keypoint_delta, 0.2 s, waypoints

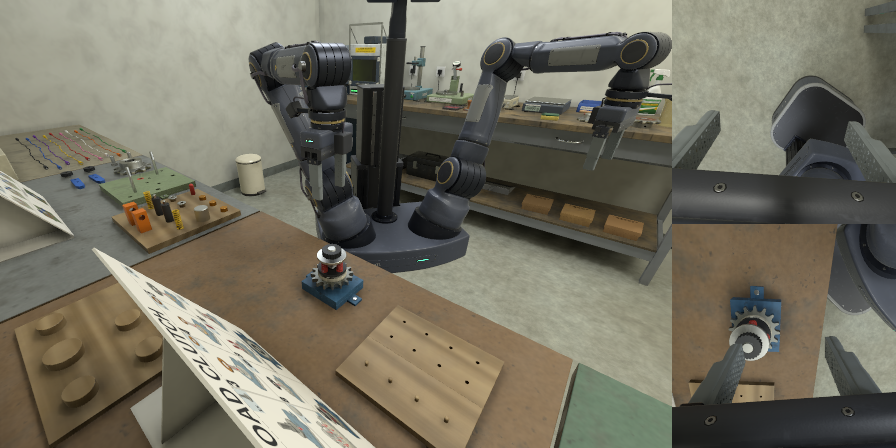R -18 253 603, 0 100 0, 55 0 83, 70. L 620 242 725, 0 100 0, -79 0 -61, 110. Base. Camera 464, -1 49 87, 100 1 0

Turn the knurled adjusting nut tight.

R500494509499500502499500502 L500500500 B500500500
